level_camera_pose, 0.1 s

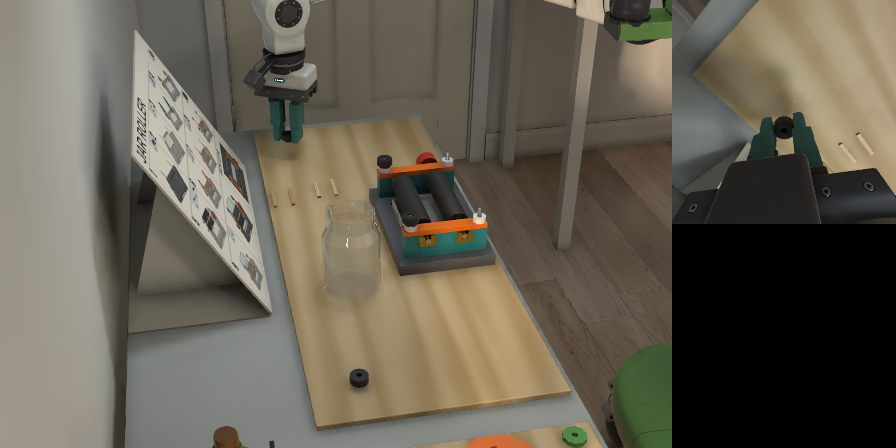R -101 738 1458, -1 100 1, 94 1 -34, 22. Base. Camera 796, -1 54 84, 100 3 0
R475685614499600501594501466022 B500500500

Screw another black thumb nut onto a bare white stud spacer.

R487681608500600500600500491013
